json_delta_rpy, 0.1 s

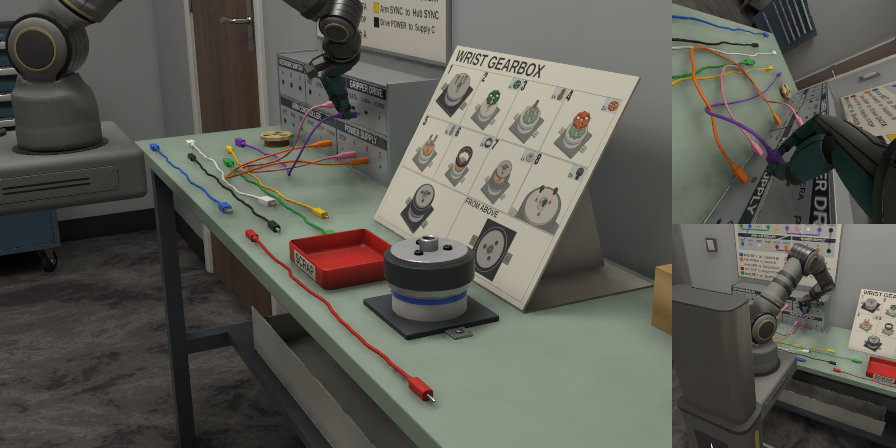R 561 17 932, 31 5 -95, 0 100 5, 5, tips 13 26 105, 13 50 105, 6 38 53. Base. Camera -57 -1496 1224, 35 89 -30, 93 -38 -4

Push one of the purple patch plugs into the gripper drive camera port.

{"arm": {"grip": 0.00}}
